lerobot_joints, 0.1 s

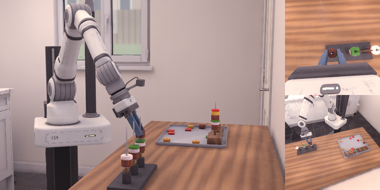R joints -13 33 97 39 36 101, 654 225 139, 23 44 -87, 88 -47 0, 29. Torso joints 510. Base. Camera 1973 -102 432, -96 25 -12, 25 97 0
{"j1.pos": -13.2, "j2.pos": 33.2, "j3.pos": 97.1, "j4.pos": 39.4, "j5.pos": 36.1, "j6.pos": 101.5, "grip.pos": 26, "t1.pos": 509.9, "forward.pos": 0.0, "left.pos": 0.0, "turn_left.pos": 0.0}

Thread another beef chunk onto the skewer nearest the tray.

{"j1.pos": -13.2, "j2.pos": 34.0, "j3.pos": 97.4, "j4.pos": 40.4, "j5.pos": 35.1, "j6.pos": 100.3, "grip.pos": 25, "t1.pos": 510.0, "forward.pos": 0.3, "left.pos": 0.0, "turn_left.pos": 0.0}
